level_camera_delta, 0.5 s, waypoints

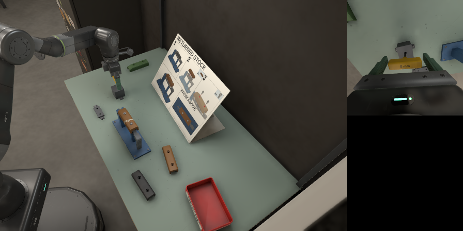R -261 771 830, -1 100 -5, 43 -4 -90, 98. Base. Camera 865, 2 78 63, 100 -2 0

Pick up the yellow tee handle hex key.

R500500500500500500468 B500500500
